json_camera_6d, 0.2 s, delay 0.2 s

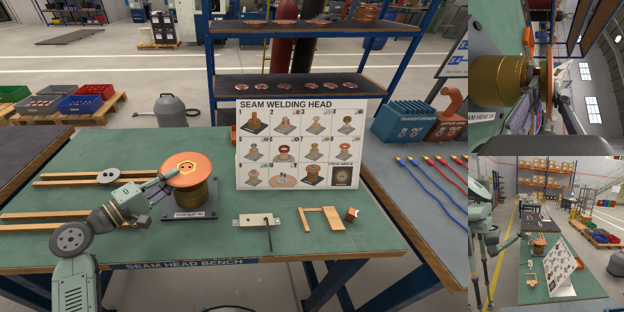R -168 59 558, 68 -47 57, 1 -77 -64, 20. Base. Head -4 40. Camera 538, 0 -77 -64
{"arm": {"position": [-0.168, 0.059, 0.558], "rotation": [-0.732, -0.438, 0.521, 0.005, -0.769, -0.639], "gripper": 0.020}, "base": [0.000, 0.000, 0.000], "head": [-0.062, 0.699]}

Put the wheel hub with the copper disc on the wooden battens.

{"arm": {"position": [-0.169, 0.050, 0.550], "rotation": [-0.733, -0.436, 0.523, -0.035, -0.743, -0.669], "gripper": 0.000}, "base": [0.000, 0.000, 0.000], "head": [-0.064, 0.699]}
